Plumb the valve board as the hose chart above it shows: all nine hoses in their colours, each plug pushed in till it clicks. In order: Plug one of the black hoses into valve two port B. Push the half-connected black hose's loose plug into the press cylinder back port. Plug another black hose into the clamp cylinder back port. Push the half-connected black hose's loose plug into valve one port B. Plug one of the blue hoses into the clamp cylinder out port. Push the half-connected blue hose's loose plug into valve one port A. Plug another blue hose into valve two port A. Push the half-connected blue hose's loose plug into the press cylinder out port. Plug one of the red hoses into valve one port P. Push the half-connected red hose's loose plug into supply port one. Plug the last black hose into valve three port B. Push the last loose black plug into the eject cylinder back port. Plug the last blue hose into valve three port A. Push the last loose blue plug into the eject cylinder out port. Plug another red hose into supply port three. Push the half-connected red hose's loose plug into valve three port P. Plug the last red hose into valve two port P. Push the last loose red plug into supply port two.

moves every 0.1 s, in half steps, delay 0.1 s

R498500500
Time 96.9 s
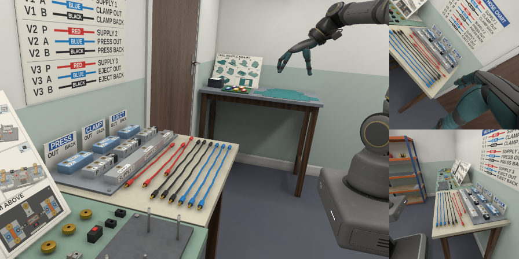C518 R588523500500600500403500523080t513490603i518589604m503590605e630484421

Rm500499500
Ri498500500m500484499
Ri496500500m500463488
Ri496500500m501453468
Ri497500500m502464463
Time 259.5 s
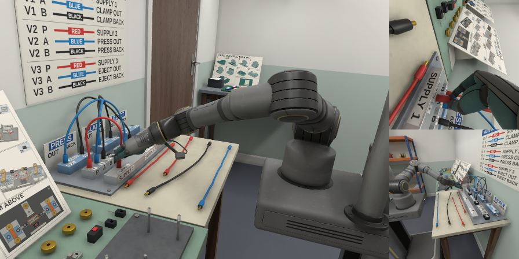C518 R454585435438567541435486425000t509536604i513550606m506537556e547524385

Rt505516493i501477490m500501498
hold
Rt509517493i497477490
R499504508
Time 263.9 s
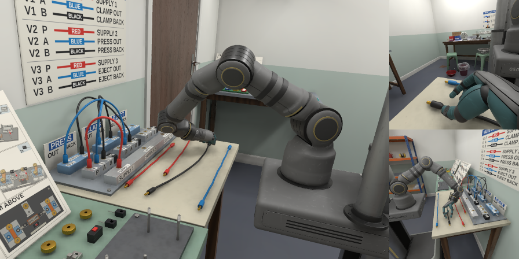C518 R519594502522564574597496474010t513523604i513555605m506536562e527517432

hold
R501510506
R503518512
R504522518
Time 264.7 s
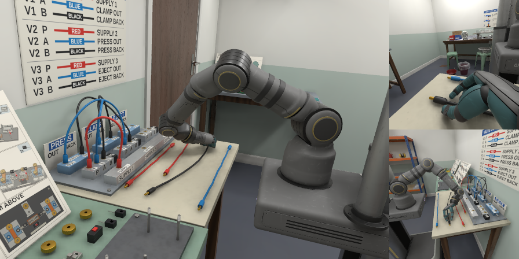C518 R520598505522564574597496474007t513525604i513553606m506536562e525520434

R501508506t498503500i500495500
Rt498503500i500495500
Rt498503500i500494500
R500508504498500502500t498504500i501493499
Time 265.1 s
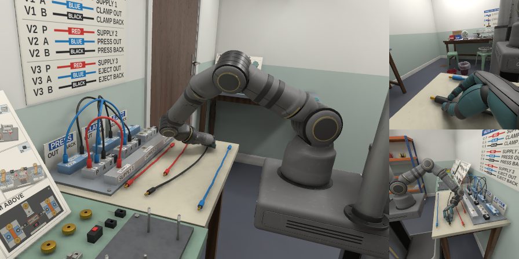C518 R520598506522564574597496474002t515528604i514549606m506536562e525520435

R500506504t498504499i500494498
R500500504t499510496i502488494m500500498
R501490506t499519493i503478491m500500497
R504462520498502504500t500520492i504478490e518468520
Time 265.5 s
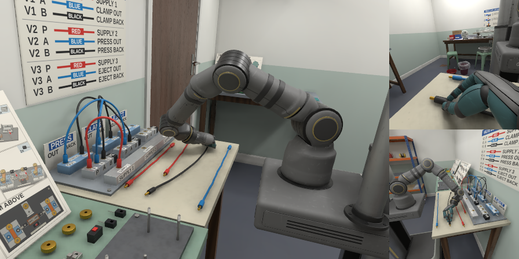C518 R521598506522564574597497474000t515529605i514546606m506536562e525520435

R510430541497506508500t500517494i503481492m500500497e531450531
R512418580496512518500t499512497i502489496m500500497e536448560
R513422614494518525500t498508498i501493498e540460588
R510436644491524533500i501492497m500500497e541482616
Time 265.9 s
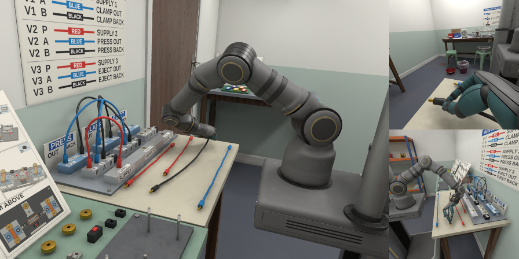C518 R522590512521566572596500472000t515529605i514544606m506537558e529514439

R505450651490530539500t499509497i501491496e545504635
R492460624489538547500t499510497m500501499e544518625
R480466584489544551500i502490497m500500501
R464470535487548553500
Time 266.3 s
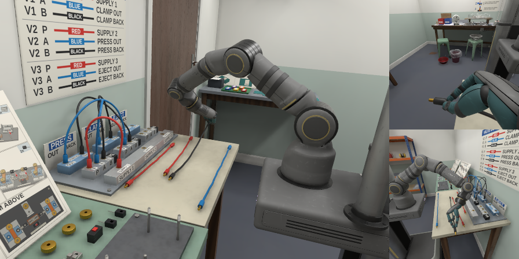C518 R522582533518574565588517456000t515530605i514545606m506537555e536513459

R456474500487550553500m500500502
R450478475485552553500
R447480465485554553500
R446480459485554553500m500500501
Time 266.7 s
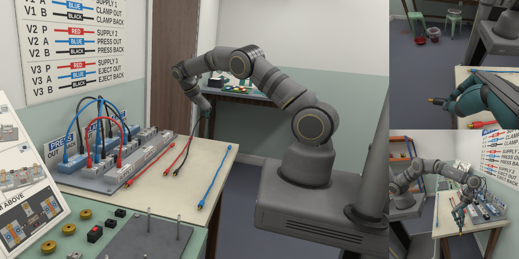C518 R516578536512582556565536433000t515529605i515544606m506537557e540516468

R446480457485554553500
R446480457485554553500
R446482457485554553500
R444482456485554553500
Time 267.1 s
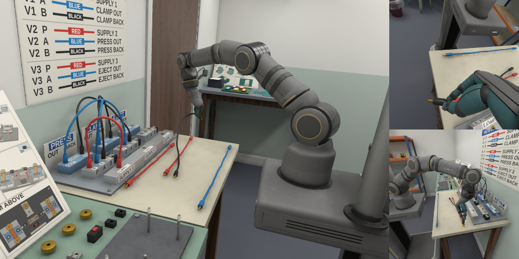C518 R507575530502588547530544415000t515529605i515544606m506537558e544512470

R442484460485554553500
R437484466485554553500
R436486476485554553500
R433490485485554553500
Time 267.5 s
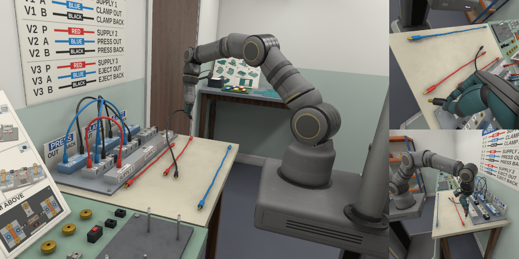C518 R498572524489590541491541409000t514529605i515544606m506537558e550506468

R433492491485554553500
R430494495485554553500
R430494499485554553500
R428496499485554553500
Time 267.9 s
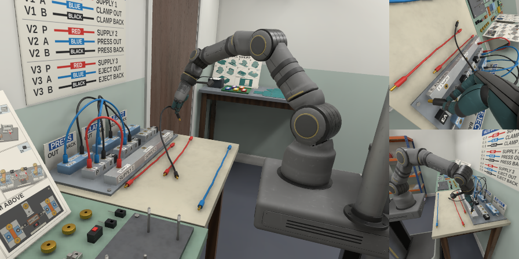C518 R486570522475588540455526415000t514529605i515544606m506537558e554502467

R426500501485554551500
R421512502487552549500
R419528504488548545500e493514513
R429538505491538535500
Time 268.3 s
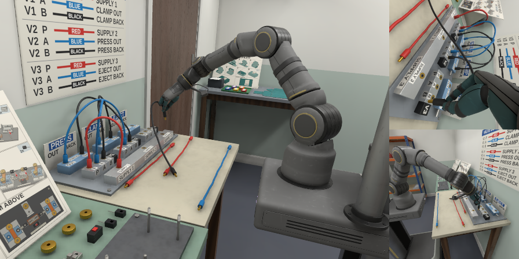C518 R474570522462583542428502431000t514529605i515544606m506537558e556501467

R443540507494526524500
R465528505
R482516502497506506500
hold
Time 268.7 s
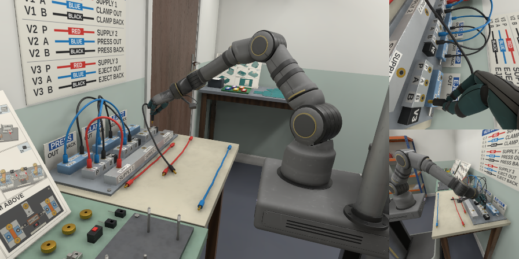C518 R464575524457578546418487445000t514529605i515544606m506537558e554505470

hold
Rm500500499
Rm500500498
hold
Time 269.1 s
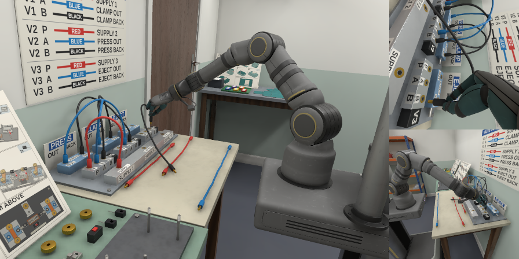C518 R463576524457578545417486445000t514529605i515544606m506537558e554505471

R500500498
hold
R500500498m500500499
hold
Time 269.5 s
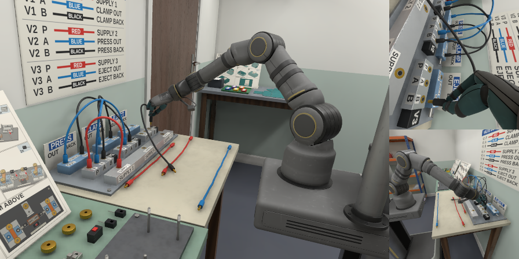C518 R463576524457578545417486445000t514529605i515544606m506537556e554505471

hold
hold
hold
hold
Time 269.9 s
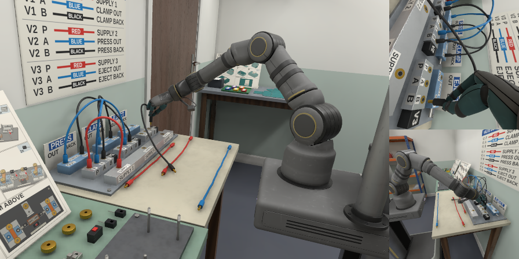C518 R463576523457578545417486445000t514529605i515544606m506537555e554505471

hold
hold
hold
R498510498
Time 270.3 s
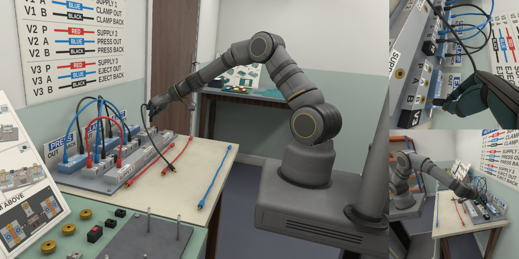C518 R463576523457578545417486445000t514529605i515544606m506537555e554505471

R498520496
R498522496
R496518500
R494512501
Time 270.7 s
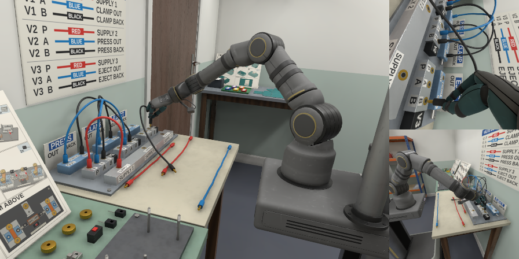C518 R463578523457578545417486445000t514529605i515544606m506537555e554506471

R492510503
R490508503
R490508503
R494508503
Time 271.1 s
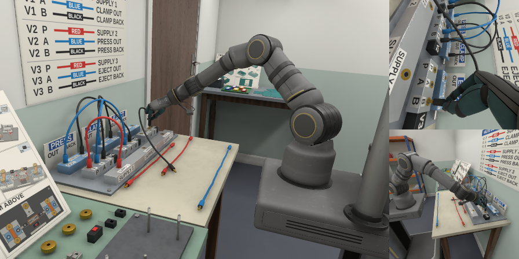C518 R461580523457578545417486445000t514529605i515544606m506537555e553507472

R500506502
hold
hold
Rm500500501
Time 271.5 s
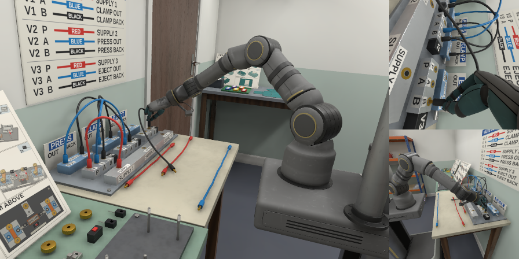C518 R461581523457578545417486445000t514529605i515544606m506537555e552508473

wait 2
R500508502m500500501
R502512502m500500502
R502516502
R502520502
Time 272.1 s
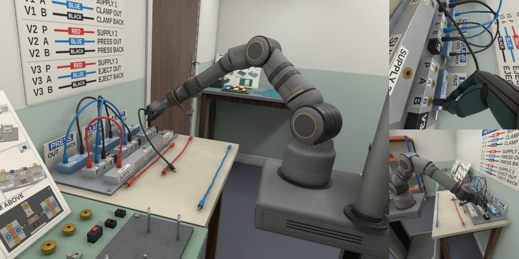C518 R461581524457578546417486445000t514529605i515544606m506537557e552508473

R502522502
R504526500500500500500
R504530500
R502530502
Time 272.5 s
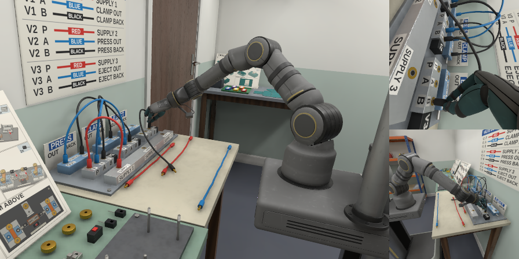C518 R462583524456577546418486445000t512530605i514544606m506537558e552509474

R502526504
hold
hold
hold
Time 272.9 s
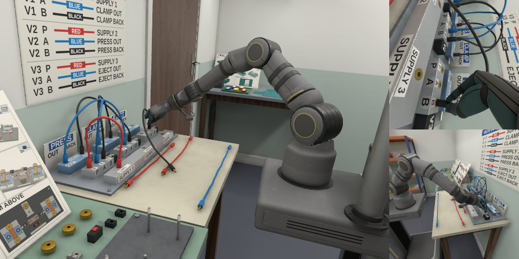C518 R462585523456577546418485445000t508531604i515544606m506537558e552510474

R500510504
R500504504
R500498504
R502494504
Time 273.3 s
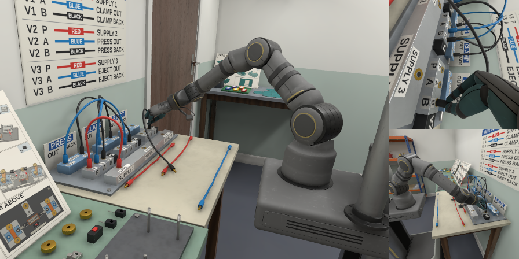C518 R462585523456577546418485445000t508531604i515544606m506537558e552510474

R502494504
hold
Rt503504499i500496499m500500501
R506494503t501497500i499506500m500500503
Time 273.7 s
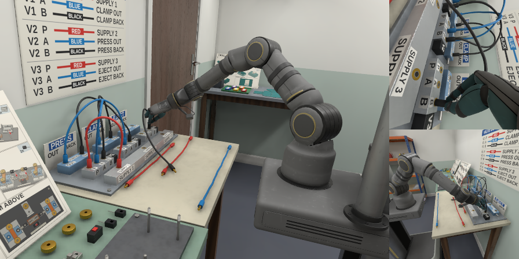C518 R462584523456578545418486445000t511532604i515542605m506537558e553509474

R525474492494500495500t500491501i498514501m500500504
R544450478487498489500i497515500
R555438447474496479500
R554440421459494466500i499505500
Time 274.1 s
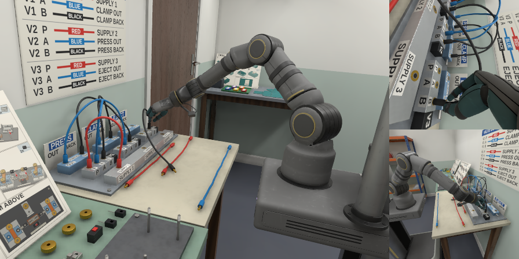C518 R465581522458580544417486446005t512526605i513550606m506537562e554506472

R543454404448492457500i500501500
R532468397442492452500
R523480392441492450500
R517488391441492450500
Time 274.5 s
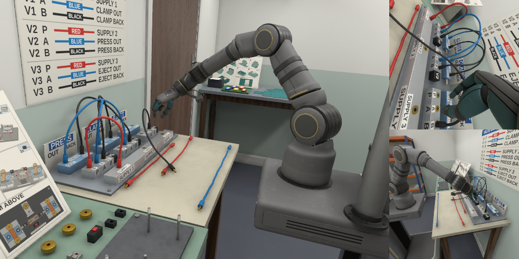C518 R473573508473594521417488445009t512524605i513555605m506537562e555499464

R515496389441490448500
R515500391441490450500
R514506393441490450500
R516514395441490450500
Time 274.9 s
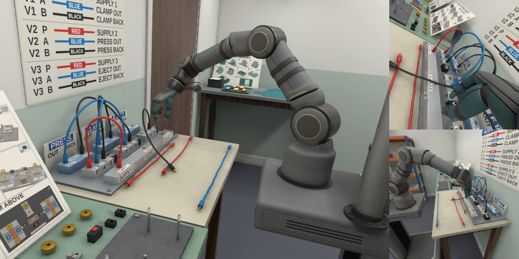C518 R476572489499599488417492444009t512524605i513555605m506537562e551501462

R520528395441490450500
R524544400442490452500
R525570412452492461500
R523590430463494470500
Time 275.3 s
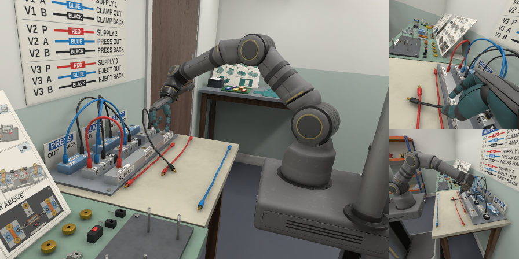C518 R479575471526587458419496442009t512524605i513555605m506537562e544508464

R519590452
R513574471489498491500e477532506
R508548485e486518501
Re492510499
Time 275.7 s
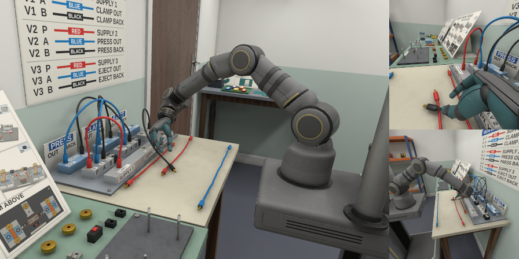C518 R483588461538575445420497440009t512524605i513555605m506537562e540515467

hold
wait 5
R502498502
hold
hold
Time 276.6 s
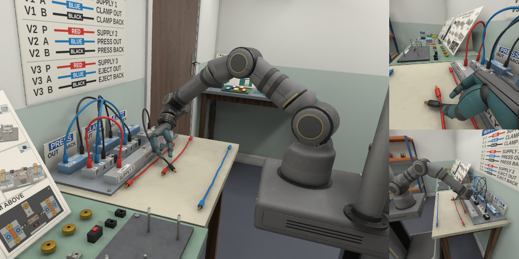C518 R483591461538574445420497440009t512524605i513555605m506537562e539516467

hold
hold
R507502493497498512500
R515504485496494524500
R522506480493490531500
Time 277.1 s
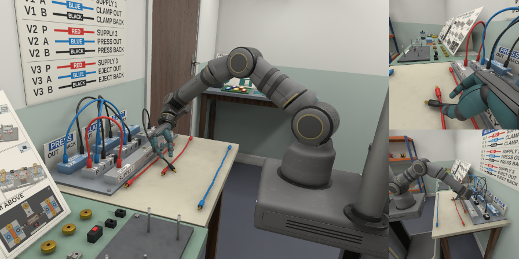C518 R484591461537575445420496440009t512524605i513555605m506537562e539516467

R522508480493490535500
R520510480493490535500
R518510482495490534500
R514516483496492524500
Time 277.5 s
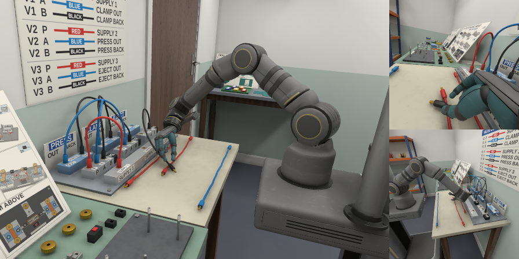C518 R487593457526579444426479437009t512524605i513555605m506537562e542514468

R510518483t500505499i500497500
R507520487t500507499i500495500
R505516490
R503510494t501504500i501495500
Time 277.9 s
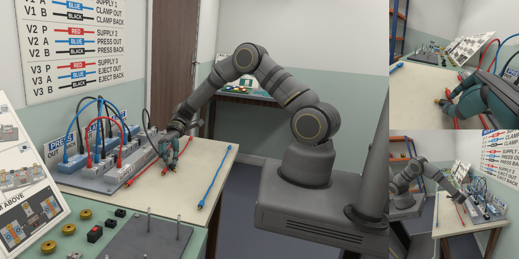C518 R488596454520580443430471434005t512527604i513553605m506537562e543514469

R500506496t500499500i500499500
R500504498t501504499i501494498
R502502498t501509497i502490496m500500497
R510494497498496500500t501513495i502487495
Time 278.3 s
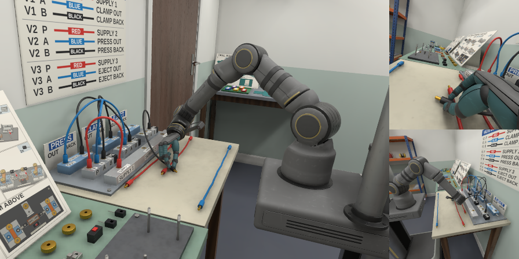C518 R489597454520580443430470434001t513529604i513550606m506537562e543514470

R518488496496494498500
R525494494494492497500m500500497
R523506494496494496500t500506498i501494498m500500498
R517510496t500499500i500499500m500500501
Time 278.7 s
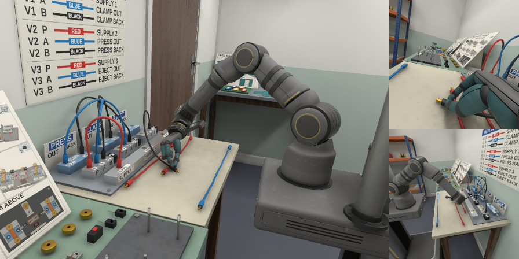C518 R491596453522579443432470433000t513535602i514546604m506537559e543513470

R510508499498498498500t500496502i500503501
Rt500494501i500503500
Rt500494501i500504500
Rt500495500
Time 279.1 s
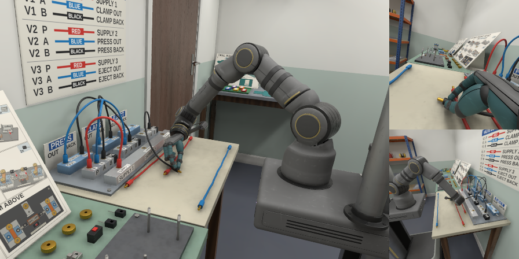C518 R493597453523578442433470433000t513532604i514549605m506537559e543514470

Rt500496500i499503500
R500502500i499503500
hold
R498496502
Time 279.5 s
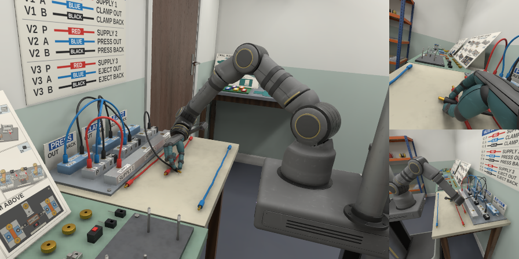C518 R493597453524578442433470433005t513527603i513553605m506537560e543514470

R495488508502500498500
R486476517509502489500
R477468526520506478500i500499500
R473468528527510468500t500498501i500500501m500500501
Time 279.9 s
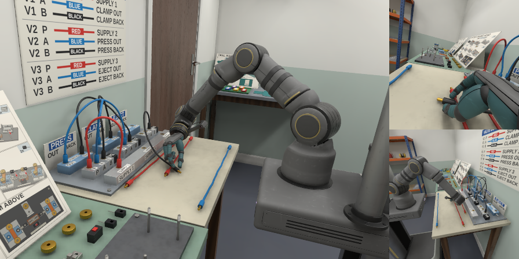C518 R492595454525578443432472432006t513527603i513554605m506537560e543513470

R472474523529512467500m500500502
R481484514522510476500t500498501i500501500
hold
R496496504m499500501
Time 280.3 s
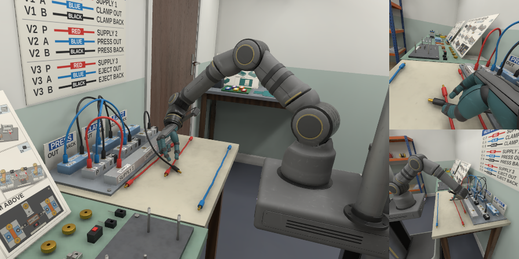C518 R489591458535581452426493434008t513525604i513555605m506537561e542510465

Rt500499500
hold
hold
hold
